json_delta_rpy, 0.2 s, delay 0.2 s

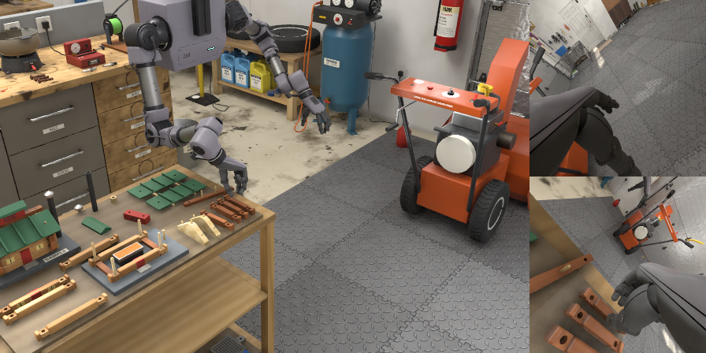R 490 -222 809, 34 -12 -93, 2 99 -12, 21, tips 15 29 124, 22 65 125, 5 65 125, -11 40 66, -27 38 60. L 303 443 774, 0 0 -100, -100 0 0, 96, tips 15 12 123, 26 -105 124, 5 -106 125, -16 -106 122, -40 -102 103. Base. Camera 1642 -1295 1755, -60 63 -49, 73 68 -1

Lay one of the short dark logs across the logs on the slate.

{"right": {"position": {"x": 0.1, "y": 0.4, "z": -0.5}}}
